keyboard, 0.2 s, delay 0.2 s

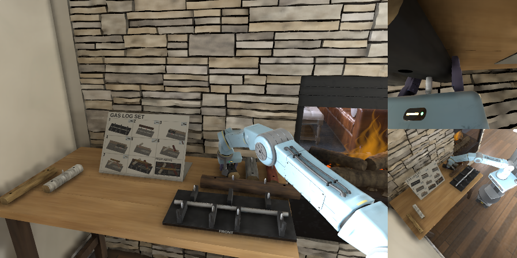R 125 587 1102, -6 91 40, -99 0 -15, 55. Base. Camera 615, -1 33 94, 100 2 0

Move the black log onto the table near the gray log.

> f1 x9
